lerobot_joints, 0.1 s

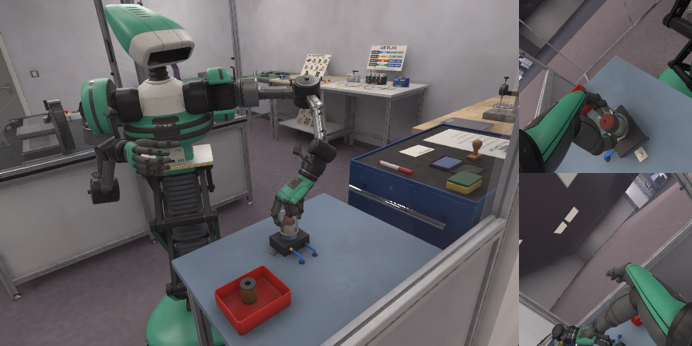R joints 7 10 -20 137 33 -47 73, 420 37 353, 16 99 -4, 98 -15 8, 96, tips 15 -12 123, 21 106 124, 4 106 125, -13 107 122, -28 104 102. L joints 97 78 -113 95 128 -56 -76, 430 335 97, 0 -1 -100, -26 96 -1, 48, tips 14 -16 124, 24 -80 125, 5 -79 125, -10 -42 56, -22 -42 51. Torso joints 332. Base. Camera 1204 127 611, -90 15 -41, 20 98 -7
{"right_j1.pos": 7.1, "right_j2.pos": 9.9, "right_j3.pos": -20.1, "right_j4.pos": 137.0, "right_j5.pos": 33.5, "right_j6.pos": -47.0, "right_j7.pos": 72.9, "right_grip.pos": 100, "right_thumb_x.pos": 15.0, "right_thumb_y.pos": -12.1, "right_thumb_z.pos": 123.1, "right_index_x.pos": 21.1, "right_index_y.pos": 105.7, "right_index_z.pos": 124.2, "right_middle_x.pos": 4.0, "right_middle_y.pos": 106.3, "right_middle_z.pos": 125.3, "right_ring_x.pos": -12.5, "right_ring_y.pos": 106.7, "right_ring_z.pos": 121.6, "right_little_x.pos": -28.1, "right_little_y.pos": 104.4, "right_little_z.pos": 102.2, "left_j1.pos": 96.7, "left_j2.pos": 78.2, "left_j3.pos": -112.9, "left_j4.pos": 94.9, "left_j5.pos": 127.6, "left_j6.pos": -55.8, "left_j7.pos": -75.8, "left_grip.pos": 50, "left_thumb_x.pos": 14.0, "left_thumb_y.pos": -16.4, "left_thumb_z.pos": 124.1, "left_index_x.pos": 24.4, "left_index_y.pos": -79.8, "left_index_z.pos": 125.4, "left_middle_x.pos": 5.5, "left_middle_y.pos": -79.0, "left_middle_z.pos": 125.4, "left_ring_x.pos": -9.9, "left_ring_y.pos": -42.4, "left_ring_z.pos": 55.9, "left_little_x.pos": -21.7, "left_little_y.pos": -41.5, "left_little_z.pos": 50.7, "t1.pos": 331.8, "forward.pos": 0.0, "left.pos": 0.0, "turn_left.pos": 0.0}

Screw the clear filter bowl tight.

{"right_j1.pos": 7.2, "right_j2.pos": 9.9, "right_j3.pos": -20.0, "right_j4.pos": 137.4, "right_j5.pos": 33.5, "right_j6.pos": -47.2, "right_j7.pos": 73.0, "right_grip.pos": 100, "right_thumb_x.pos": 14.9, "right_thumb_y.pos": -12.0, "right_thumb_z.pos": 123.1, "right_index_x.pos": 21.1, "right_index_y.pos": 105.6, "right_index_z.pos": 124.3, "right_middle_x.pos": 3.9, "right_middle_y.pos": 106.3, "right_middle_z.pos": 125.3, "right_ring_x.pos": -12.6, "right_ring_y.pos": 106.7, "right_ring_z.pos": 121.6, "right_little_x.pos": -28.1, "right_little_y.pos": 104.3, "right_little_z.pos": 102.2, "left_j1.pos": 97.1, "left_j2.pos": 67.6, "left_j3.pos": -114.0, "left_j4.pos": 83.1, "left_j5.pos": 133.7, "left_j6.pos": -74.0, "left_j7.pos": -102.0, "left_grip.pos": 35, "left_thumb_x.pos": 17.9, "left_thumb_y.pos": -44.3, "left_thumb_z.pos": 118.0, "left_index_x.pos": 22.2, "left_index_y.pos": -63.8, "left_index_z.pos": 123.2, "left_middle_x.pos": 5.9, "left_middle_y.pos": -65.0, "left_middle_z.pos": 121.8, "left_ring_x.pos": -9.9, "left_ring_y.pos": -43.0, "left_ring_z.pos": 55.8, "left_little_x.pos": -21.0, "left_little_y.pos": -40.7, "left_little_z.pos": 51.1, "t1.pos": 330.3, "forward.pos": -0.1, "left.pos": 0.0, "turn_left.pos": 0.0}
